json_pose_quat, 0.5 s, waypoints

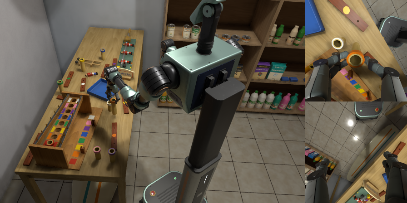R 528 -210 250, 0 0 -100, 0 100 0, 126, tips 0 -75 146, 12 74 147, -12 74 147. L 563 195 163, 0 0 -100, -98 -20 0, 35, tips 0 26 145, 12 -26 146, -12 -25 146. Base. Camera -534 731 1260, 58 -46 -67, -58 -81 5
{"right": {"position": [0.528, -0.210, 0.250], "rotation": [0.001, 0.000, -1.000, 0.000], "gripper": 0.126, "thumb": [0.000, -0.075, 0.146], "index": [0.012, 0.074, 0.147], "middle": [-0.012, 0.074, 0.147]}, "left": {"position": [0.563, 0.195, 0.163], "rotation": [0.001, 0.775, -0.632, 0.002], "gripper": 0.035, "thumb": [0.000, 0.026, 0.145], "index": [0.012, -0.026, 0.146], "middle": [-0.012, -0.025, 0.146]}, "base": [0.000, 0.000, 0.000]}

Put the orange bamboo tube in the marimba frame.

{"right": {"position": [0.528, -0.209, 0.250]}, "left": {"position": [0.546, 0.298, 0.243], "rotation": [0.018, 0.811, -0.583, 0.038], "gripper": 0.019, "thumb": [0.000, 0.015, 0.142], "index": [0.012, -0.017, 0.144], "middle": [-0.012, -0.017, 0.144]}}
